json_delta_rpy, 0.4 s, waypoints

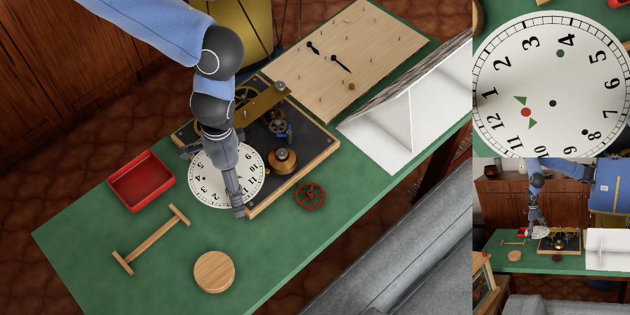R 822 -370 956, -5 0 -100, -99 11 5, 152, tips 0 -95 175, 15 95 176, -15 94 176. Camera 1396 -490 1929, -52 13 -84, 39 91 -10

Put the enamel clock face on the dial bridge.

{"arm": {"position": {"x": -44.0, "y": 32.1, "z": 2.1}, "rotation": {"roll": 0.2, "pitch": 0.5, "yaw": 0.5}, "thumb": {"thumb_x": 0.0, "thumb_y": 7.7, "thumb_z": 3.4}, "index": {"index_x": 0.0, "index_y": -6.5, "index_z": 3.0}, "middle": {"middle_x": 0.0, "middle_y": -7.4, "middle_z": 2.4}}}
